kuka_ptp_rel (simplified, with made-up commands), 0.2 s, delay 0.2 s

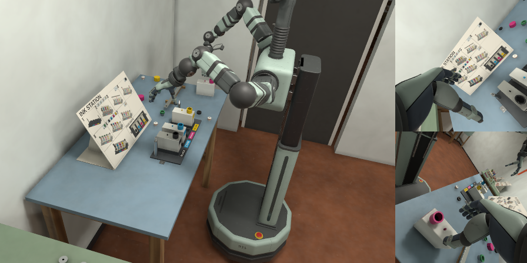R joints 137 27 -18 97 -38 -52 -103, 427 -300 970, 0 0 -100, -15 99 0, 63, tips 13 2 104, 17 78 105, 3 77 105, -10 78 102. L joints 165 69 42 115 73 -6 -48, 453 359 1137, 0 0 -100, -100 0 0, 81, tips 13 10 103, 18 -89 104, 3 -89 105, -11 -90 102. Torso joints 758. Base. Camera 38 1474 1864, 18 -78 -59, -96 -28 7

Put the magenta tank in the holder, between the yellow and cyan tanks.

R: PTP_REL {A1 -0.33, A2 -0.03, A3 0.05, A4 0.03, A5 0.01, A6 0.31, A7 -0.16}
